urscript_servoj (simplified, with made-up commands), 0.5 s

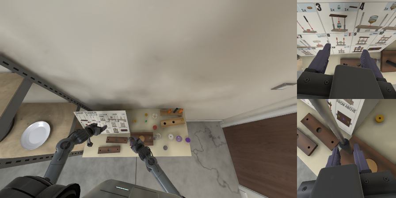R joints -18 1 -47 79 -1 -25 -18, 219 148 115, 34 59 -73, 86 -50 -1, 33. L joints -43 22 23 116 -41 -42 41, 267 411 224, 42 0 -91, 0 -100 0, 71. Torso joints 688. Base. Head 11 66. Camera 218 12 1038, 40 8 -91, 19 -98 0
right: servoj([-0.3158, 0.0140, -0.8170, 1.3760, -0.0100, -0.4309, -0.3214])
right: rq_move(166)
left: servoj([-0.7455, 0.3817, 0.3970, 2.0238, -0.7091, -0.7325, 0.7184])
left: rq_move(62)
set_torso([0.688])
set_base([0.000, 0.000, 0.0000])
set_head([0.1934, 1.1505])

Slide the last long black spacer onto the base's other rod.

right: servoj([-0.5129, 0.2196, -0.7613, 1.7194, 0.0306, -0.4534, -0.2722])
right: rq_move(147)
left: servoj([-0.7446, 0.3817, 0.3967, 2.0237, -0.7086, -0.7331, 0.7183])
set_base([0.000, 0.000, 0.0003])
set_head([0.1913, 1.1505])
